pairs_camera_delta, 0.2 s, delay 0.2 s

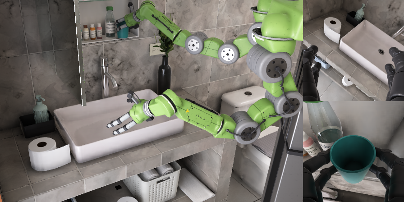R -162 -431 1828, -57 13 81, 76 -28 58, 62, tips 18 -40 146, 18 38 146, -18 37 146, -18 -38 146. L -112 58 1249, -68 20 70, 46 -64 62, 126, tips 18 74 147, 18 -74 147, -18 -74 147, -18 74 147. Camera 945, 3 -89 -46

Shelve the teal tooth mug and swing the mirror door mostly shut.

R: position x=+4 y=-12 z=+24 rotation rx=+0.1 ry=-0.1 rz=+0.0 grip=-15 thumb thumb_x=+0 thumb_y=+16 thumb_z=-3 index index_x=+0 index_y=-25 index_z=-6 middle middle_x=+0 middle_y=-24 middle_z=-6 ring ring_x=+0 ring_y=+25 ring_z=-6
